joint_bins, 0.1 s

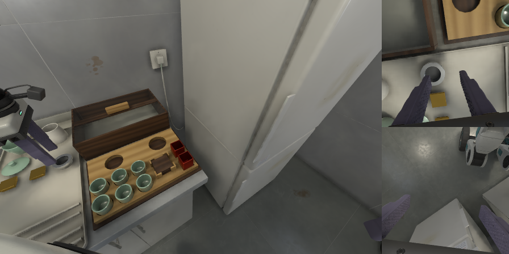R joints 6 109 19 135 121 -93 48, 270 -320 1000, 0 0 -100, 0 100 0, 128. L joints 81 101 -76 112 -86 94 -33, 311 506 900, 0 0 -100, -71 -70 0, 53. Torso joints 301. Base. Camera 150 19 1274, 70 17 -69, 23 -97 0

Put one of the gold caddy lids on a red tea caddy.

128 128 128 128 128 128 128 255 124 134 123 121 127 119 115 105 128 128 128 128
